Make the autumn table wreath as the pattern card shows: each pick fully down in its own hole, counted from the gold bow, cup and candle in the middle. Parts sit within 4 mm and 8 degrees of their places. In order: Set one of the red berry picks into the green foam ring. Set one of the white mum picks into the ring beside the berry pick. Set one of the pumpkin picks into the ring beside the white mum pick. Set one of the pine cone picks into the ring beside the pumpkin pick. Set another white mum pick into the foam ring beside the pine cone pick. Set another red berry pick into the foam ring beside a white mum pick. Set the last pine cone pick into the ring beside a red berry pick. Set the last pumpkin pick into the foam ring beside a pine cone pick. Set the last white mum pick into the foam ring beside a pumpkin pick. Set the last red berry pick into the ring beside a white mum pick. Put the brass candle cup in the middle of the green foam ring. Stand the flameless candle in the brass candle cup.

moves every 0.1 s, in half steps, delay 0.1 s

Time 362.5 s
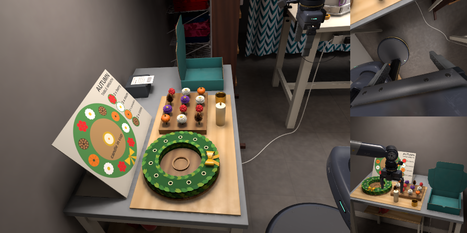C540 R600595445500600500519500598110e621515366

hold
B503497500
B509488500
B518477500
B526467500
B531460500
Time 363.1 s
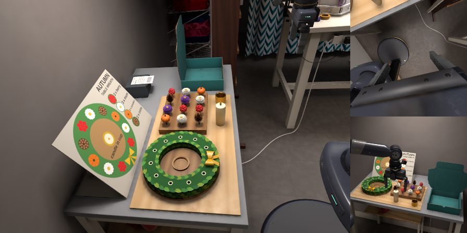C540 R595595454499600500519500598110e616515376

B535454500
B537453500
B536454500
B533458500
B526466500
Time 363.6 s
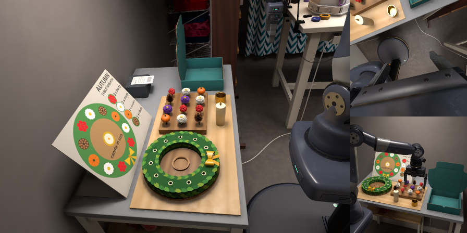C540 R580595483500600500519500598110e601515404

R502498496 B519476500
B511486500
hold
hold
hold
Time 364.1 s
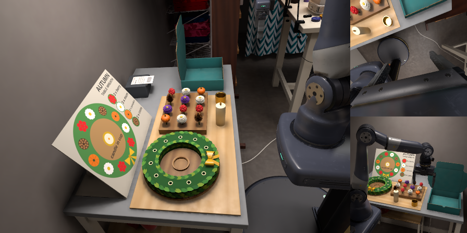C540 R576595490500600500519500598110e597515411

hold
hold
hold
R487500490500504500460
R469500481500508500460
R447498466500512500460
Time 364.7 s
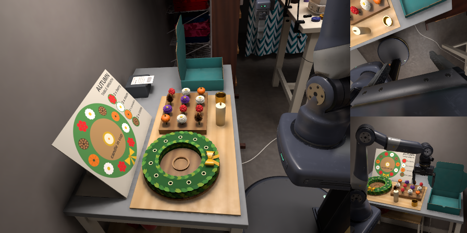C540 R574595489500600500521500598103e597515411

R426500454500514500460
R412500446500514500463
R408500444500514500500
R408502441500514500500
R409506442500514500500
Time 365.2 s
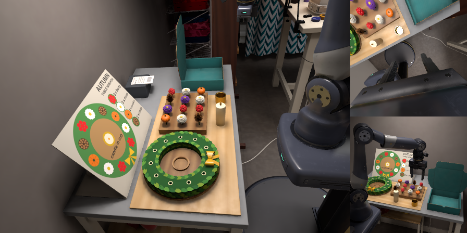C540 R552595476500600501533499594058e593515406

R408514444498516501500
R409522445500516503500
R412532446500514503500
R416540447498514501500
R422554452498514501500
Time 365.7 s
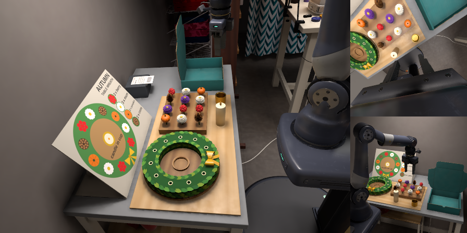C540 R528601461500600500546500589053e585516407

R428566456500514500500
R441580463500516500500
R453588468500516503500
R468592480500514503500
R479590486498514501500
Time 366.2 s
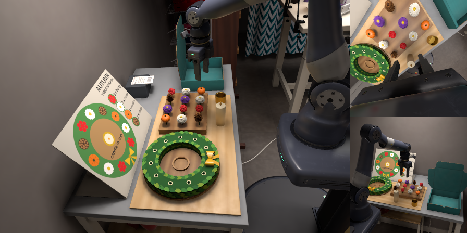C540 R511622450500600500558500581053e570521412

R489576493500512500500
R496562495500508500500
R500544497501504502500
R502528499
R503512500
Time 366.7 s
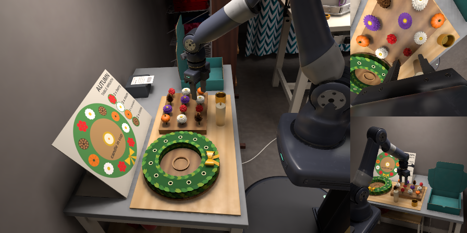C540 R508639449500600500565499576053e563526416

hold
hold
hold
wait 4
R502516499
R499534496498500501500
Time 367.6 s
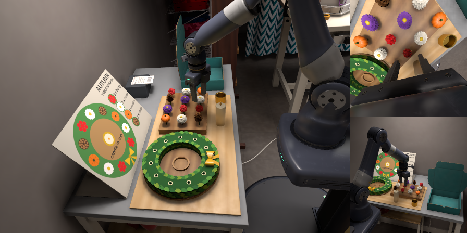C540 R508641449500600501565499576053e562526416

R499552496
R502560496
R503558497
R502546499500500500492
R500530500
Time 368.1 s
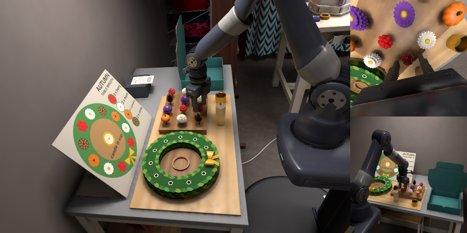C540 R508656448500600500565500576053e554533421

R500516500
hold
hold
R502498499500500500477
hold
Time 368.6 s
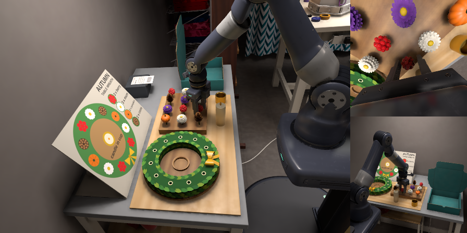C540 R508658448500600500565500576036e553534421

hold
hold
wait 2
R501484502
R501466502500502500500
R502438499500506500500
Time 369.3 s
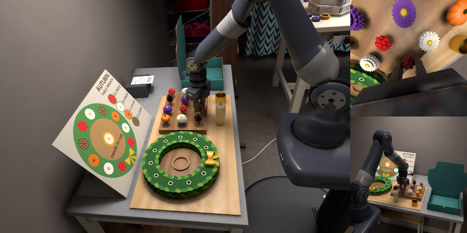C540 R508654448500600500565500576031e555532420

R501418494500508500500
R501410476500512500500
R502416452500516500500
R503442425500516500500
R503470405500516500500
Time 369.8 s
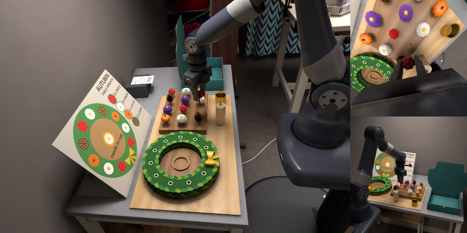C540 R508634438500600500574500568031e567522409

R502488395499516498500
R502496395497516500500
R502500395498516501500
R502502395500518500500
R503510402500518500500
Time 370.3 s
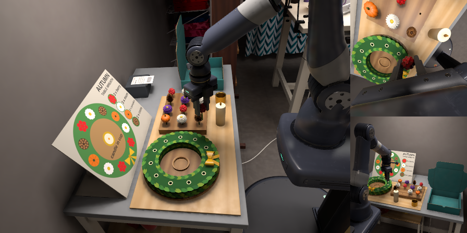C540 R508632410500600501584500555031e571519398

R502520413498516501500
R502532439497512500500
R502540467497510500500
R503536487
R500524497
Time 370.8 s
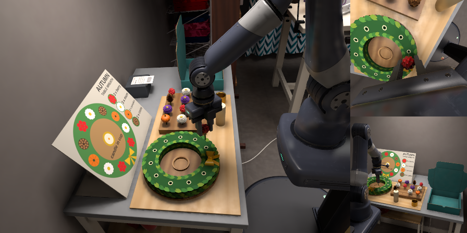C540 R509641395500600500589500546031e566521393

R500512500
hold
hold
R503508500
R503516500
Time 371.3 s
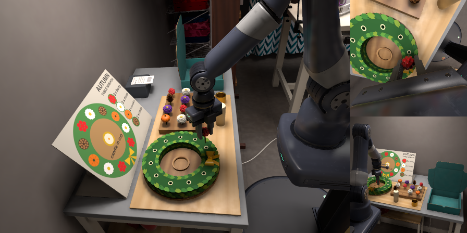C540 R509643395500600500589500546031e564522393

R502524499
R502526499
R503530500
R503530500
R503528500
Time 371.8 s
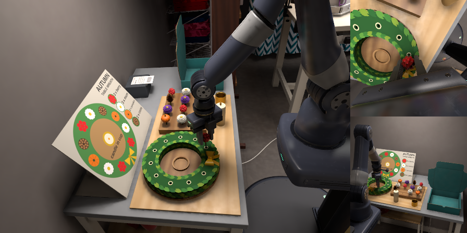C540 R509651395500600500589500546031e558524393

R503526500
R501518502
R500510500
hold
hold
